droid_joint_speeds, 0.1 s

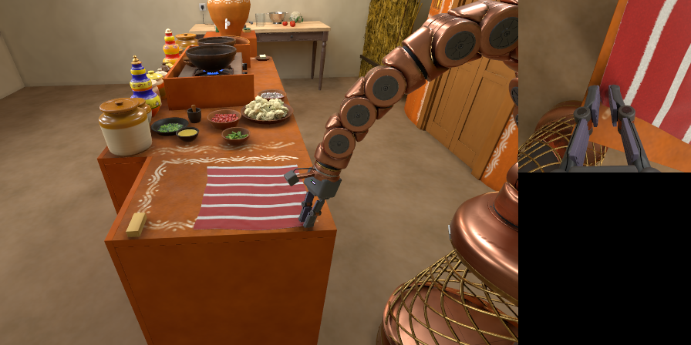R joints -38 11 -2 25 18 12 139, 469 399 799, 12 27 -96, 93 -38 1, 12. Torso joints 458. Camera 167 902 1321, 57 -61 -55, -74 -67 -2

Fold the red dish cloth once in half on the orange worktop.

[0.05, 0.02, 0.06, -0.03, -0.03, 0.04, -0.07, 0.93, 0.000]
